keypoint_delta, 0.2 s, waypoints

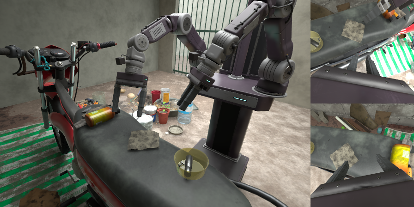R -105 300 545, -15 89 -44, -95 0 33, 94. L 107 279 561, -49 87 -8, -12 2 99, 26. Camera 384, 1 44 90, 100 -1 0

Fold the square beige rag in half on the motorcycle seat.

R483495512522500515513501480 L457523484485490496485488496
